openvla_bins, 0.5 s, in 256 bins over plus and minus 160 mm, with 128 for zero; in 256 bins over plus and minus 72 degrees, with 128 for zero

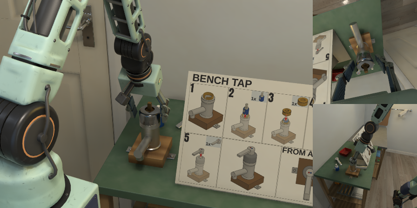R -21 25 1391, 12 58 81, -96 -15 24, 76. Base. Camera 918, -2 -84 -54

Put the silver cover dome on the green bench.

128 128 128 128 128 128 67 128 128 128
